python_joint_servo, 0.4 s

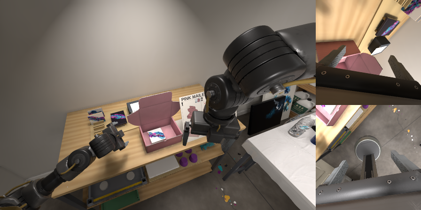R joints 118 16 -96 130 -73 22 -154, 373 -96 383, 0 0 -100, 0 -100 0, 110. L joints 8 36 -31 125 -6 -75 -2, 515 277 158, 74 5 -67, 52 59 62, 110. Torso joints 892. Base. Camera 131 14 754, 73 11 -68, 16 -99 0
right.servo_j([2.067, 0.276, -1.667, 2.276, -1.282, 0.387, -2.679])
right.gripper.move(0.110)
left.servo_j([0.138, 0.632, -0.533, 2.182, -0.102, -1.318, -0.038])
left.gripper.move(0.110)
torso.move(0.892)
base.move(0.000, 0.000, 0.000)

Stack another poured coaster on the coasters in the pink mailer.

right.servo_j([2.068, 0.275, -1.667, 2.274, -1.283, 0.389, -2.680])
left.servo_j([0.082, 0.628, -0.351, 1.957, 0.106, -1.030, 0.326])
